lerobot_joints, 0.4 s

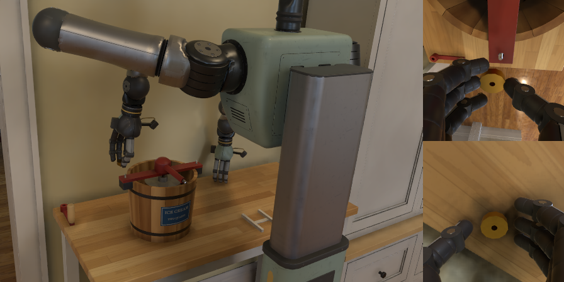R joints 75 19 -124 54 -49 10 -2, 602 -231 18, 0 1 -100, -71 70 0, 46, tips 0 -33 145, 23 31 146, 0 31 147, -23 30 146. L joints 113 57 -124 137 -78 -10 163, 387 308 272, 10 15 -98, -99 7 -9, 25, tips 0 21 145, 23 -14 145, 0 -22 147, -23 -13 145. Torso joints 852. Base. Camera -789 783 806, 78 -53 -35, -54 -84 6
{"right_j1.pos": 75.2, "right_j2.pos": 19.1, "right_j3.pos": -124.4, "right_j4.pos": 54.1, "right_j5.pos": -49.0, "right_j6.pos": 9.5, "right_j7.pos": -2.4, "right_grip.pos": 36, "right_thumb_x.pos": 0.0, "right_thumb_y.pos": -32.7, "right_thumb_z.pos": 144.9, "right_index_x.pos": 23.0, "right_index_y.pos": 30.8, "right_index_z.pos": 146.4, "right_middle_x.pos": 0.0, "right_middle_y.pos": 30.7, "right_middle_z.pos": 146.6, "right_ring_x.pos": -23.0, "right_ring_y.pos": 30.5, "right_ring_z.pos": 146.4, "left_j1.pos": 113.0, "left_j2.pos": 56.9, "left_j3.pos": -124.5, "left_j4.pos": 136.5, "left_j5.pos": -78.0, "left_j6.pos": -9.8, "left_j7.pos": 162.6, "left_grip.pos": 20, "left_thumb_x.pos": 0.0, "left_thumb_y.pos": 20.5, "left_thumb_z.pos": 145.3, "left_index_x.pos": 23.0, "left_index_y.pos": -13.8, "left_index_z.pos": 145.3, "left_middle_x.pos": 0.0, "left_middle_y.pos": -21.9, "left_middle_z.pos": 147.3, "left_ring_x.pos": -23.0, "left_ring_y.pos": -13.2, "left_ring_z.pos": 145.4, "t1.pos": 851.7, "forward.pos": 0.0, "left.pos": 0.0, "turn_left.pos": 0.0}

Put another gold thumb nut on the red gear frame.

{"right_j1.pos": 75.1, "right_j2.pos": 19.1, "right_j3.pos": -124.4, "right_j4.pos": 54.0, "right_j5.pos": -48.8, "right_j6.pos": 9.4, "right_j7.pos": -2.4, "right_grip.pos": 30, "right_thumb_x.pos": 0.0, "right_thumb_y.pos": -27.1, "right_thumb_z.pos": 144.9, "right_index_x.pos": 23.0, "right_index_y.pos": 25.8, "right_index_z.pos": 146.4, "right_middle_x.pos": 0.0, "right_middle_y.pos": 25.9, "right_middle_z.pos": 146.5, "right_ring_x.pos": -23.0, "right_ring_y.pos": 25.5, "right_ring_z.pos": 146.4, "left_j1.pos": 111.2, "left_j2.pos": 53.8, "left_j3.pos": -124.5, "left_j4.pos": 135.4, "left_j5.pos": -77.9, "left_j6.pos": -9.2, "left_j7.pos": 164.3, "left_grip.pos": 8, "left_thumb_x.pos": 0.0, "left_thumb_y.pos": 13.4, "left_thumb_z.pos": 143.1, "left_index_x.pos": 23.0, "left_index_y.pos": -12.9, "left_index_z.pos": 145.3, "left_middle_x.pos": 0.0, "left_middle_y.pos": -11.5, "left_middle_z.pos": 144.5, "left_ring_x.pos": -23.0, "left_ring_y.pos": -12.1, "left_ring_z.pos": 145.4, "t1.pos": 851.6, "forward.pos": 0.0, "left.pos": 0.0, "turn_left.pos": 0.0}
